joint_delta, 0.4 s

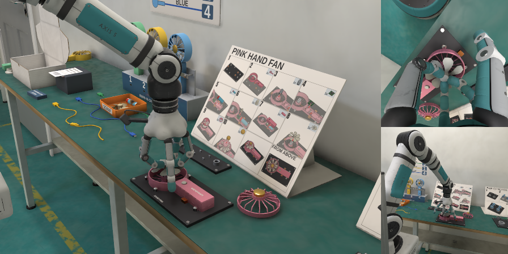R joints 21 16 111 0 53 -14, 513 -172 50, 0 0 -100, 99 -11 0, 12, tips 0 -14 132, 89 -29 145, 8 11 132, -9 12 132, -94 -31 144. Torso joints 521. Base. Camera 63 -948 545, 51 76 -40, 83 -56 0

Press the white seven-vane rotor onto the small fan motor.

R500518502501486500488t500518483i500500500m489485486r511485485l500500500 B500500500
